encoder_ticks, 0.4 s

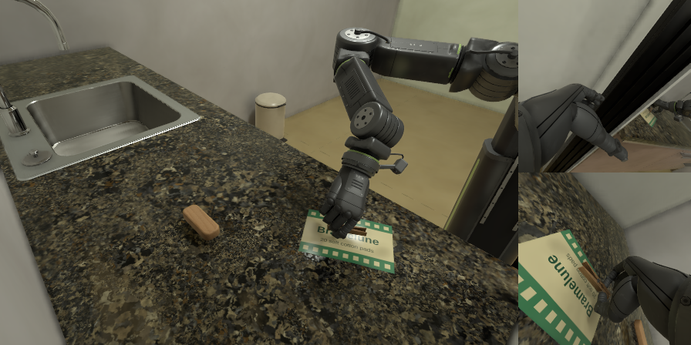R joints 55 97 -65 119 -127 48 -157, 458 -487 939, 11 -35 -93, 98 17 5, 2, tips 14 27 90, 16 47 92, 6 37 54, -8 35 49, -18 35 44. L joints 32 49 -30 121 95 -47 55, 444 37 1040, -32 -90 -31, -95 30 11, 81, tips 13 10 103, 18 -89 104, 3 -89 105, -11 -90 102, -24 -88 86. Torso joints 685. Camera 873 -466 1361, -75 -30 -60, -38 93 0
2676,3148,1312,3403,598,2597,264,2,14,27,90,16,47,92,6,37,54,-8,35,49,-18,35,44,2410,2603,1712,3429,3124,1511,2675,81,13,10,103,18,-89,104,3,-89,105,-11,-90,102,-24,-88,86,685

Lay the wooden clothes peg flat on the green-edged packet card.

2652,3159,1276,3418,552,2540,292,0,14,31,89,16,44,90,6,37,56,-9,35,50,-18,34,45,2410,2603,1712,3429,3124,1511,2675,81,13,10,103,18,-89,104,3,-89,105,-11,-90,102,-24,-88,86,685
